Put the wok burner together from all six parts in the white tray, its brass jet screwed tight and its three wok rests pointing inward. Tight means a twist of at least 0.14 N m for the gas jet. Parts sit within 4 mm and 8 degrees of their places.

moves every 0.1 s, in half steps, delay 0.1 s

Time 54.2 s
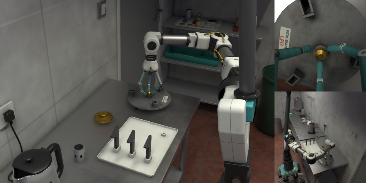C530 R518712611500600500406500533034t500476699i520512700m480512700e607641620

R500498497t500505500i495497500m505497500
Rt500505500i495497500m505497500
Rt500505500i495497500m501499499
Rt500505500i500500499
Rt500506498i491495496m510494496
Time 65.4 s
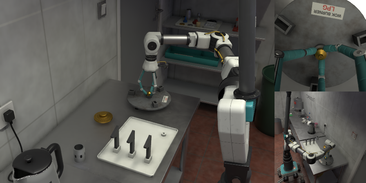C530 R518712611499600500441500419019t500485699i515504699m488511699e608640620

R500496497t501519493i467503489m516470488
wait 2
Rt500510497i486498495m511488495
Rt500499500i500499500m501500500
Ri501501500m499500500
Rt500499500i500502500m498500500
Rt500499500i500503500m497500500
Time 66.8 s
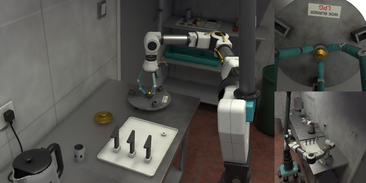C530 R518712611499600500437499422037t500475699i522512699m479513700e608640620

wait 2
R500484497t500494500i505503500m495503500
R501468494500496500500t500488500i510506500m490506500
R491442482501488502500t500484500i514508500m486508500
R482424466504478505500t500487500i512507500m488507500
R465424439506468508500e469468495
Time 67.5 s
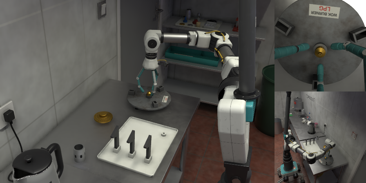C530 R517706610499600500440499420065t500460699i534519699m467519700e606638620

R452436418507462510500
R443454403507458510500
R440468398507456510500
R437480395509456508500
R436484393509456508500
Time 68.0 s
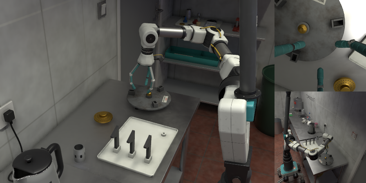C530 R506695592491600504467501406075t500456699i538522699m462522700e594632618

R436488390509456508500e420478479
R438492392510456510500e423478477
R438494392510456510500e419478471
R436496393512456509500
R434496394513456508500
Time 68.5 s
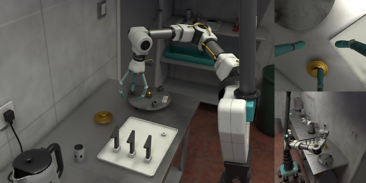C530 R491693569483598508499508400075t500456699i538522699m462522700e574626612

R436500393513456508500
R438500392513456508500
R436502393514458509500e416484447
R438502392516458508500
R436504393516458508500
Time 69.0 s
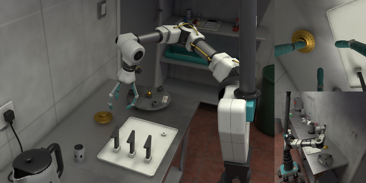C530 R476694547475596511531519407075t500456699i538522699m462522700e554623600

R436504393518458507500
R436506393518458507500
R436506393519458506500
R436506393519458506500
R438508392519458506500e432496411
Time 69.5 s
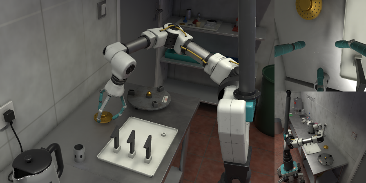C530 R461695524467593515557532424075t500456699i538522699m462522700e535621582

R439512394520458507500e438498409
R437514395522460506500e441500404
R438518396522460506500e445508402
R443524406521464505500e452514408
R452528418518468504500e462518421
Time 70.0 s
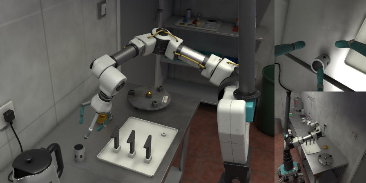C530 R446698502459590518575544451075t500456699i538522699m462522700e522621560

R467524442512478503500e474518445
R482518466507488502500e484512465
R494510485
R498504494501498502500
hold
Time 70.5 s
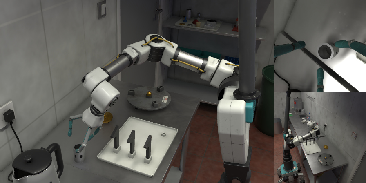C530 R440703492456588520580548465075t500456699i538522699m462522700e518623552

hold
hold
R502508499
R500520500t500503500i498499500m502498500
R500540500t500505500i496498500m504497500
